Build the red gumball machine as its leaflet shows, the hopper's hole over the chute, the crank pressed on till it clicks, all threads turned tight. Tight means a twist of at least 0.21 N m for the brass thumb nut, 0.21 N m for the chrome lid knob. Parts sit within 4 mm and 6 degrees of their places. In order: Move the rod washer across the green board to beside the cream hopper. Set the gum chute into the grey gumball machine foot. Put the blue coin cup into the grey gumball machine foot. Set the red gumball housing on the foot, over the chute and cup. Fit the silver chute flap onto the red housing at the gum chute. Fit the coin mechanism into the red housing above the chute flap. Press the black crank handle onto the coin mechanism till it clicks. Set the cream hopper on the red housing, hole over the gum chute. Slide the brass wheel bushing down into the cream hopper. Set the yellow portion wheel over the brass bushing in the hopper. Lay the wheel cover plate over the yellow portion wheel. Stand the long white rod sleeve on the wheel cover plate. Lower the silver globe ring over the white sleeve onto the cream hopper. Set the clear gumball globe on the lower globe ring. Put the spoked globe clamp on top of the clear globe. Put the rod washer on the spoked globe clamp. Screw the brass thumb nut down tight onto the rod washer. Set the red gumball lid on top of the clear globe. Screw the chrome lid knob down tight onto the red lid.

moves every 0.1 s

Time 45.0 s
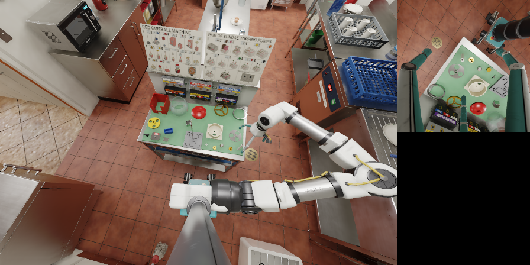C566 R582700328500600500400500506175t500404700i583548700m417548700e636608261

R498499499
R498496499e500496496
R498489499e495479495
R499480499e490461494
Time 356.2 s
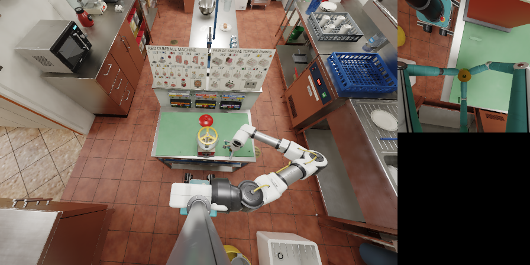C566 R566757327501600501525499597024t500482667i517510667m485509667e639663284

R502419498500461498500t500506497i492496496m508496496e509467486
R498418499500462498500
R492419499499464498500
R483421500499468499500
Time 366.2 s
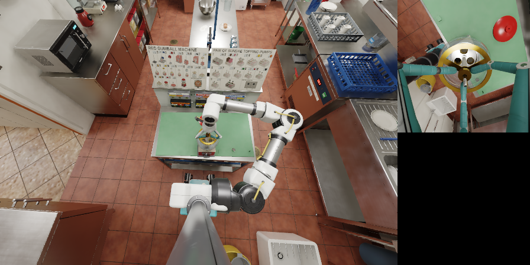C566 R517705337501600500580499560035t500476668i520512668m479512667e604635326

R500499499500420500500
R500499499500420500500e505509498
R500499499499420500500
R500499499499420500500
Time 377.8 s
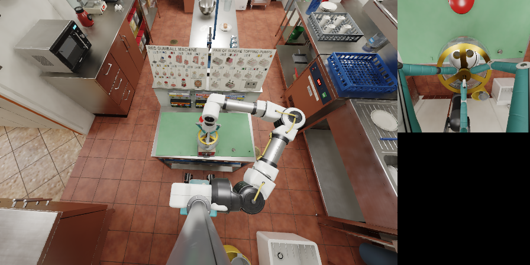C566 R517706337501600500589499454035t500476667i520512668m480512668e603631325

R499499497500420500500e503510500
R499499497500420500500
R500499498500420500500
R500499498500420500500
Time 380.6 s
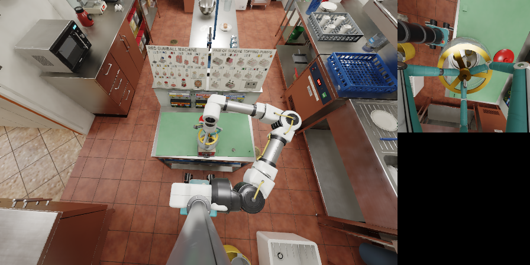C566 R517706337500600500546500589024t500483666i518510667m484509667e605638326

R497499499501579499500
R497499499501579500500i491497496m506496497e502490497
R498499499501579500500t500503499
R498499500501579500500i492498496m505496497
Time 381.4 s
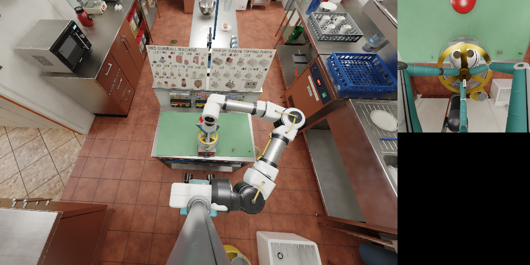C566 R517706337500600499578499437024t500483666i517510667m483508667e604631325

R500499500500579499500
R500499500500579499500t500504498m506497497
R500499500500579499500m508497497
R500499500500579500500i492497496m508496496e503488494
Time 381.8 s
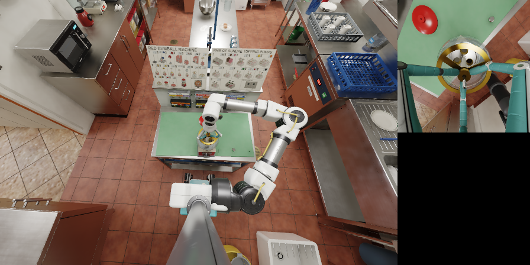C566 R517706338500600499501499400024t500483666i516511667m483508667e604628324

R500499499501579500500
R501499499501579499500
R501499499500579499500
R501499498500579500500
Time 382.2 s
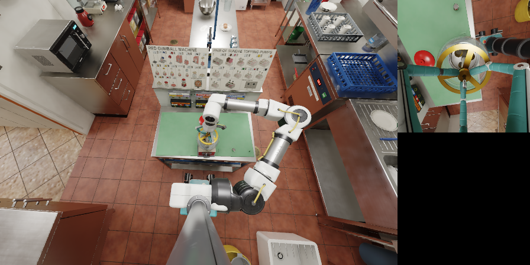C566 R518706338500600499423500436024t500483666i516511667m483508667e604624323

R501499498500576500500i494497497m506497497e502486493
R501499498500560500500t500501499i498499499m502499499
R500499498500537500500t500499500i501500500m499500500
R499499498500497500500t500498500i501500500
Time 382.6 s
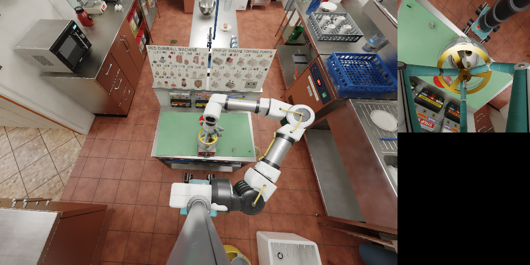C566 R518706338500600500400500492026t500482665i518511667m482509667e604619322

R499499499500461500500t500497500i501501500m498500500
R498499500500435500500t500497500i502501500m498501500
R497499500500424500500i502501500m498502500
R497499499500421500500e502515504
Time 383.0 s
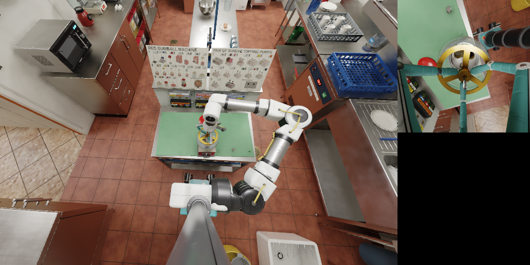C566 R517706338500600499427499432032t500479665i520512667m480510667e604623323

R497499499500420500500t500498501
R497499498500420500500m500501500
R497500498500420500500t500498502e503511502
R498499498500420500500i501499500
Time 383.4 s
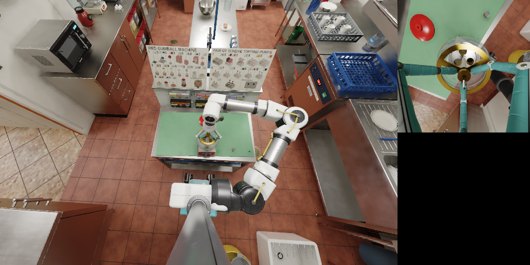C566 R517707338500600499507499400034t500477667i520513667m479511667e604627324

R498499498500420500500
R498499498500420500500
R498499498500420500500
R498499498500420500500e502511501
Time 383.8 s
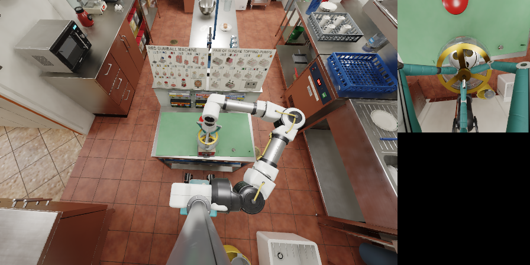C566 R517707337501600499583499444034t500477668i521512668m479511667e604631325

R498499497500420500500
R498499497500420500500
R499499497500420500500e505510499
R500499498500419500500
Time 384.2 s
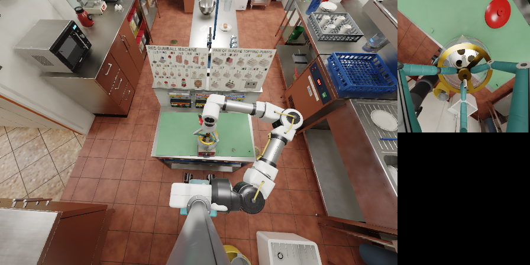C566 R517706337501600500596499529034t500477668i521512668m479511667e603634326

R500499498500419500500
R500500498499420500500e504510499
R500499499500420500500
R500499499500420500500
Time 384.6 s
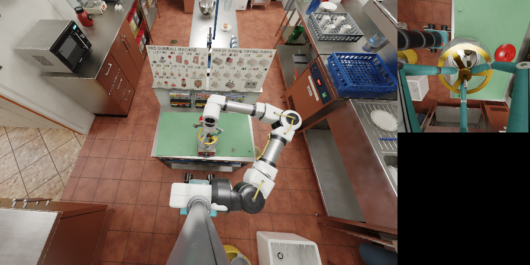C566 R517706337500600500537500593034t500477668i521512668m479511667e604637326

R500499499500420500500e505509498
R500499500500420500500
R500499500500420500500t500503500i497499500m502499500
R499499500500420500500t500505500i496498500m504498500e505508498
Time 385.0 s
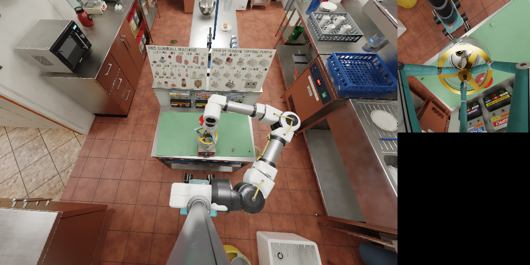C566 R518706337500600500450499587031t500478668i519511668m480511667e605640326

R499499500500424500500i496498500m504498500
R499499500500445500500t500501499i498499499m501499499
R499499499500469499500t500502498i496497497m503498498
Rt500504496i493495495m507497496
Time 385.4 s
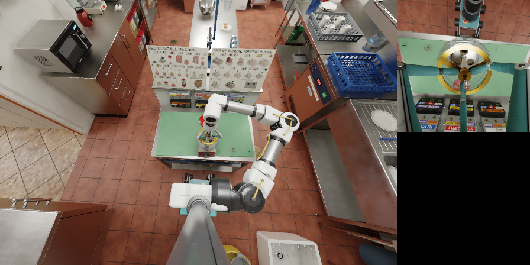C566 R518706337500600500411500545026t500482666i517511667m483509667e605642326

R499499498500496500500t500505497
R499499498500499500500t500505498i491494496m508496496
hold
hold
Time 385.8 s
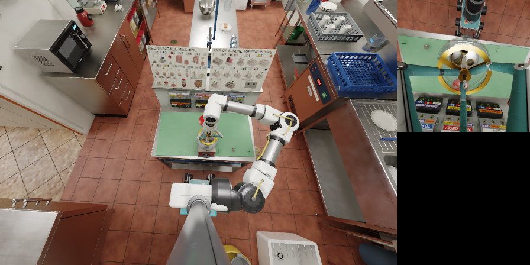C566 R518707337500600500410500543024t500484665i517511667m483509666e605642326

R498499499500522500500t500508496i487491493m513494494
R497499499500544500500t500511494i484490490m517492491
R497499499500561500500i483490490e502493498
R497499499501567500500i482492490m515491491
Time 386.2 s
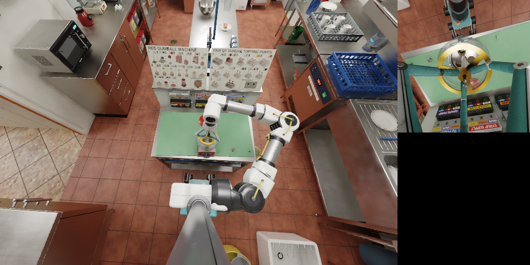C566 R517707337500600500438500579023t500484665i518509667m485509666e604641326

R498498499501569499500
R498498499500570499500i481493490
R498498500500571499500
R498499500500571500500e503493497
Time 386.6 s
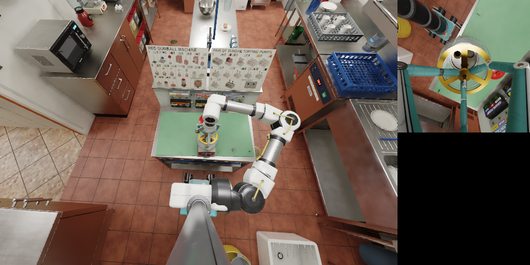C566 R517707337500600500512500599023t500484665i518509667m484509666e604639326

R499499500501571500500
R499499500501571500500
R500499500500571500500
R500499500500571500500i481494490m515490491e503492496
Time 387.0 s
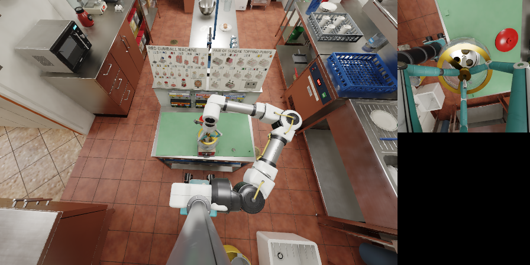C566 R517707337500600500579500562023t500484665i518509667m484509666e604637326

R500498500500571500500
R500498500500570499500
R501499499500570500500
R501499499500569500500e503492496
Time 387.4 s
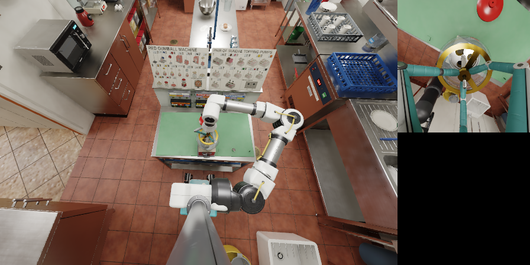C566 R518707337501600500599499488023t500484665i517509667m484508666e604634326

R501499499500561500500
R501498498500552500500
R501499498500545500500t500512494i481495490
R501499498500542500500
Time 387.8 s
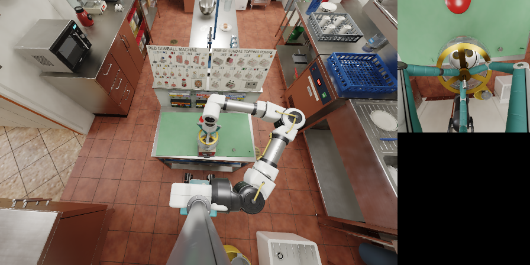C566 R518707337501600499576499434023t500483665i517509667m483508666e605632325

R501499498500540500500
R501499497500540500500e503493496
R501498497501540500500
R501498497501540500500
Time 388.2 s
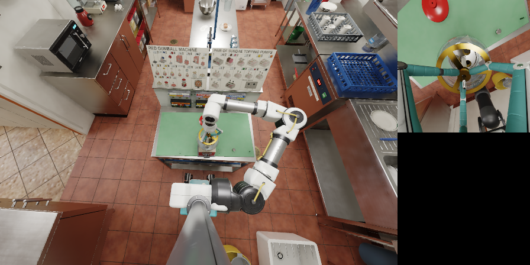C566 R518707337501600499539499408023t500483665i517510667m483508666e605630324

R500499497501539500500
R500499497500539500500
R500499497500540500500
R500499497500540500500
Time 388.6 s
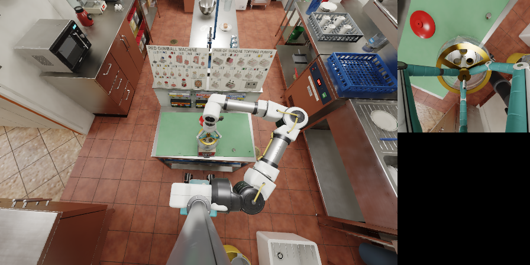C566 R518707337500600499496499400023t500484665i516510667m484508666e605628324

R500499497501540500500
R500499496501540500500e502492496
R500499496501540500500
R500498496500538499500
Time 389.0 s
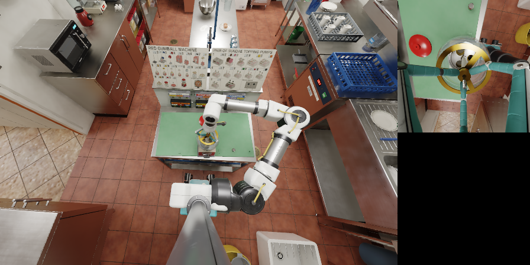C566 R517707337500600499459499409023t500484665i516510667m484509666e605626323

R499498497500531499500
R499499497500524500500
R499499497501518500500i481496490m515489490
R499498496501515500500
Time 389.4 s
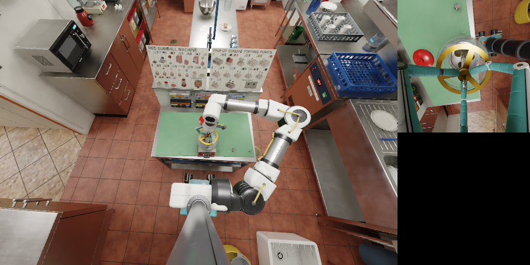C566 R517707337499600499431499427023t500484665i517510667m484509666e604625323

R499498497500513500500
R498498497500513500500
R498498497500513500500
R498498496501514499500
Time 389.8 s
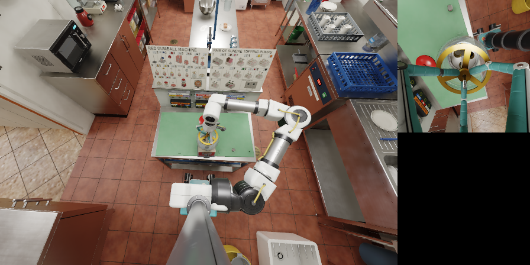C566 R517707337499600499423499437023t500484665i517510667m484509666e604624322

R498498497501514499500
R498498497501513499500
R498499497500513500500i480497490m514487490
R498499497500513500500
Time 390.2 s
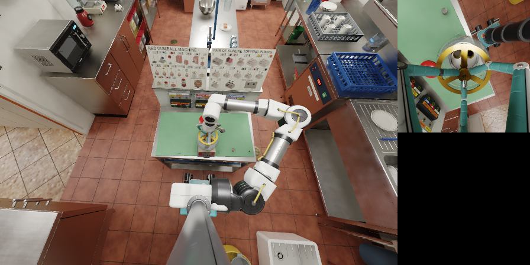C566 R517707337500600499414499449023t500484665i517509667m485510666e603623323

R498499497500514500500
R498499498500499500500
hold
hold
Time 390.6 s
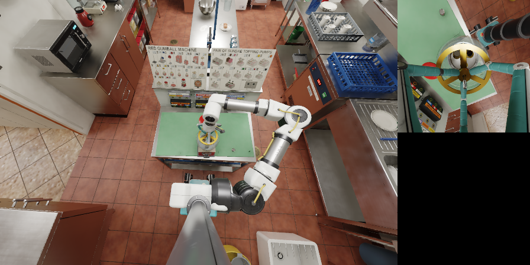C566 R517707337499600499412499452023t500484665i516510667m484509666e603624323

hold
hold
R498499499501505499500
R498499499501509499500t500513493i477495488m517486488
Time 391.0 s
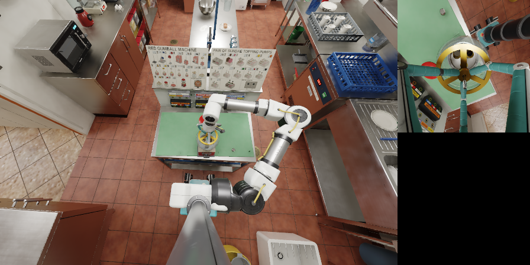C566 R517707338499600499412499453023t500484665i516510667m484509666e603624323

R499499499500513499500m517485487
R499499499500514500500t500514492
R499499499500515500500
R499499499501514500500
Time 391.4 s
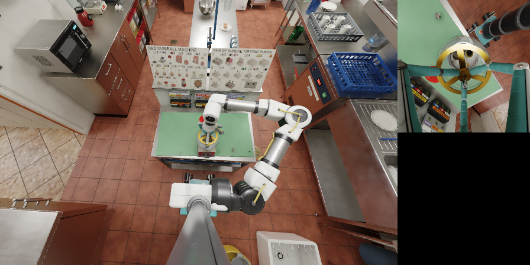C566 R517707338499600499406499466023t500484665i516510667m485510666e603623323

R499499499500499500500
hold
hold
hold
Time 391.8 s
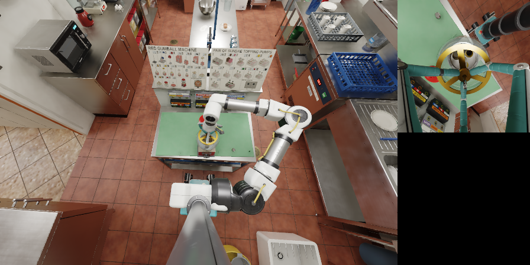C566 R517707338499600499407498463023t500484665i516511667m484509666e604624323

hold
Rt500511495i482493491m514488490
Rt500504498i492498497m506495497
Rt500499500i500500501m500500501
Rt500499500i501501500m499500500
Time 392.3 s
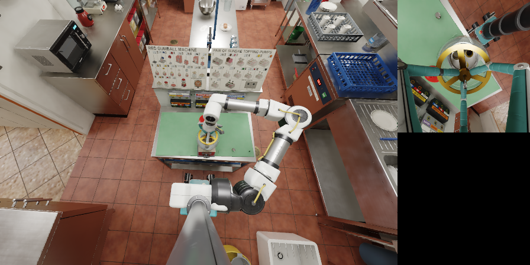C566 R517707338499600499407498463024t500483665i516511667m484509666e604624323

Rt500498500i501501500m498501500
Rt500498500i501501500m498501500
Rt500497500i502501500m497502500
Rm498501500
R498499498500497500500
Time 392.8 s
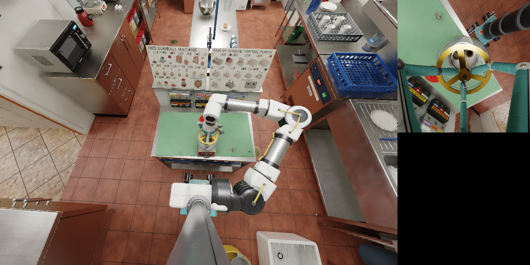C566 R517707338499600499407499463032t500479665i519513668m480511667e604624323

R498499498500478500500t500498501m499501500
R498499497500454500500t500498502i501499500
R498499497500435499500t500498502e501510503
R498499497500426499500
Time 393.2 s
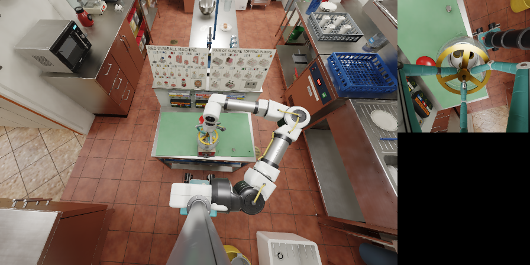C566 R517707337499600498428499431034t500477667i520512668m479512667e604626324

R498499497500423499500
R498499497500421500500m500500501
R499499497500421500500e502510501
R499499497499421500500t500502500i498499500m502499500
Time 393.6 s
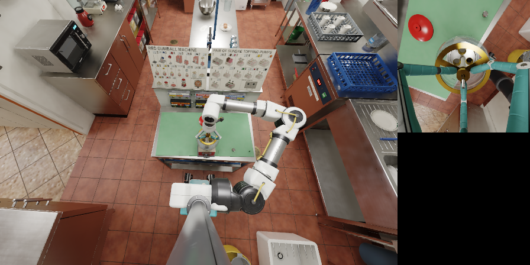C566 R517707337501600499506499400035t500477667i521512668m479512668e603629325

R500499498500422499500t500505500i496497500m504497500
R500499498500424499500i496497500m504497500
R500499498500443500500t500501499i499499499m501499499
R499499497500467500500t500503497i497499497m503499497
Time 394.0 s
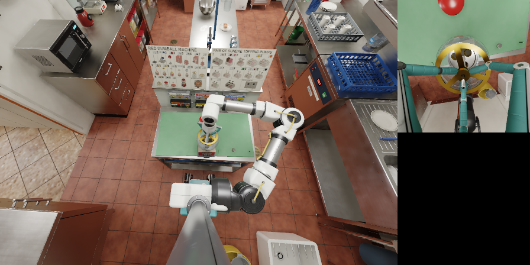C566 R518707337502600500578498437027t500479668i517510668m483509667e603632325

Rt500506496i494497496m506497496
R499499497t500507496
Rt500508497i493496497m505497498
Ri493495497
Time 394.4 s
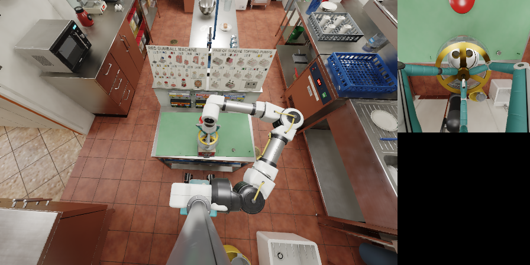C566 R517707336502600500585498447024t500480667i516510666m486508665e603633325

R500499498500506500500t500511495i489493495m509495496
R500499499500518500500t500514492i485491491m513493493e505495496
R501499500500531500500t500515492i484491491
R501499500501539500500m512492493
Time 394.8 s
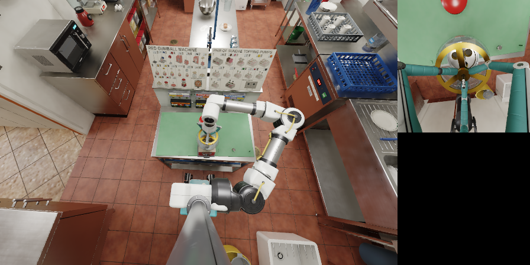C566 R518707337502600499573498431024t500480666i517508666m487510665e604632325

R501498499500542500500
R500499499501543500500t500514493i483494491m512489492
R500499499500543500500
R500499498501543500500i482498492m510485492
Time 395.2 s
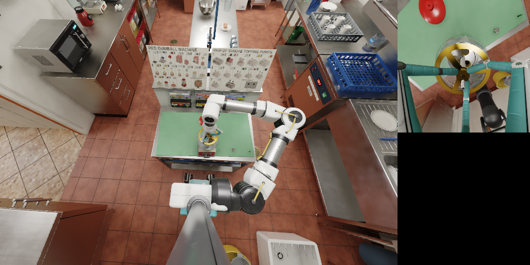C566 R518707337502600499535498406023t500481666i517504666m489514665e604630325

R500499498501539500500
R500499498501532500500i483500492m507481492
R499499499500498500500
Ri483500492m506480491
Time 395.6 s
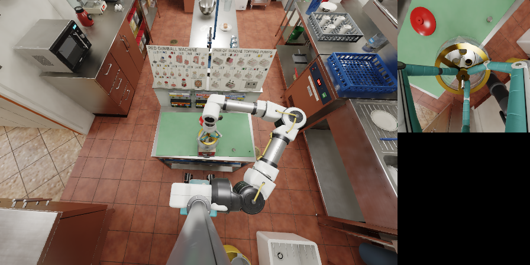C566 R518707337502600499515498401023t500481666i515507666m489514665e604630325

hold
R499499499m507480491
hold
Rt500515492i485495492m509478489
R499499499500504500500t500517491i483494491m511477488
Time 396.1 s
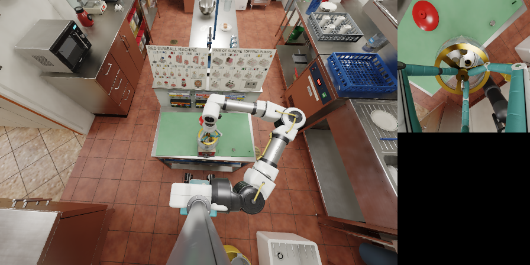C566 R518707337502600498522498402023t500480666i513509666m488513665e604631325

R498499499500509500500
R498499499500513500500i483495491m511477487
R498499499501515500500
R499499499500497500500
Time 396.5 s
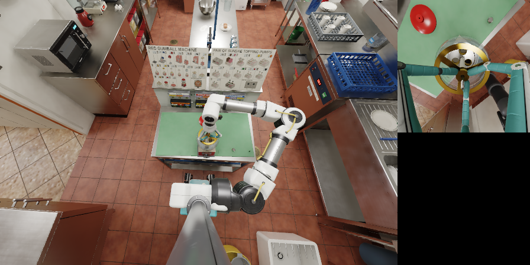C566 R517707337501600498512498401023t500480666i514508665m489513665e603630325

Ri483497491m510475487
hold
hold
Ri484496492m510475487
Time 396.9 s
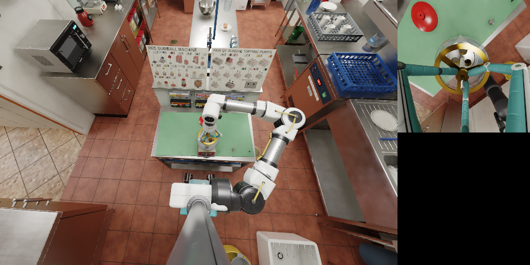C566 R518707337501600498519498402023t500480666i513509665m487512665e603631325

Rt500510495i491498496m507486493
Rt500501500i499499500m501499500
Rt500499500i501500500m500501500
Rt500499500i502501500m499501500
